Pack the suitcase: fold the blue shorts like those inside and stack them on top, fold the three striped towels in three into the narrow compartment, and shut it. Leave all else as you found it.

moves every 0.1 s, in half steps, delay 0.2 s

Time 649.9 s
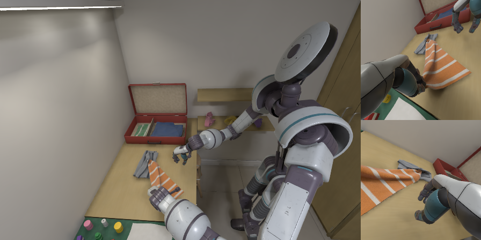C534 R489742455499600500414499551034t521531653i530585655m506586655e595724511 L457741383506600505564500423000t521451653i531440654m506437654e551668285

R491516402503506505500e473512420 L498506498505504497500
R491520402501506504500e477508421 L500508498503506497500
R493526404502506502500e479506421 L500508500503506497500
R491524414501504504500e481504430 L500504502503504497500
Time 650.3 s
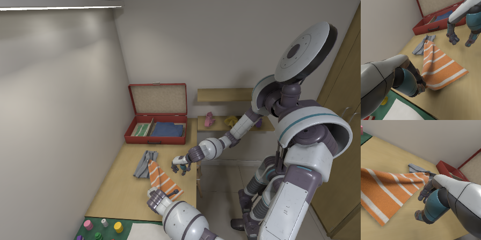C534 R487744433497600502416496554034t521531653i530585655m506586655e589727493 L456743383509599508561500421000t521451653i531440654m506437654e550668286

R492524426501504504500e487502440 L502506502503504497500
R494518445 L500504502
R496510464502502502500 L498500500500502498500
R500508482
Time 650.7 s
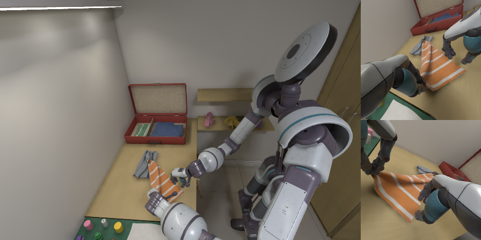C534 R485749417495600503418494557034t521531653i530585655m506586655e586727482 L457744383512599509559500419000t521451653i531440654m506437654e550669286

hold
hold
hold
R500508498
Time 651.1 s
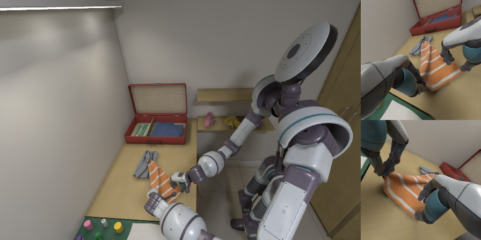C534 R485750412494600504419493558034t521531653i530585655m506586655e585727477 L457744383512599509558500419000t521451653i531440654m506437654e550669287

R501516494 L500500500
R502526492
R502532490
R502536492
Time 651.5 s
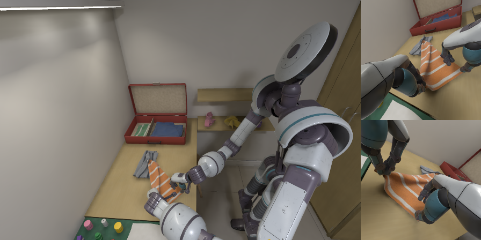C534 R485753411494600504419493558034t521531653i530585655m506586655e586727477 L457744383512599509558500419000t521451653i531440654m506437654e550669287

R501536496e505502503
R500528500
R500518502
hold
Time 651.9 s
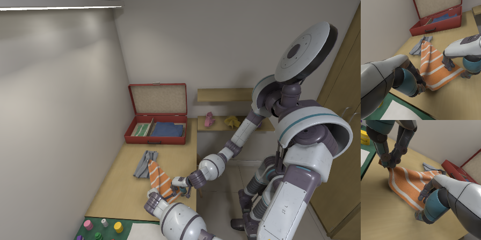C534 R485761410494600504419493558034t521531653i530585655m506586655e587728477 L457744383512599509558500419000t521451653i531440654m506437654e550669287

hold
hold
Rt501499500
Rt501500500i500498500m500498500
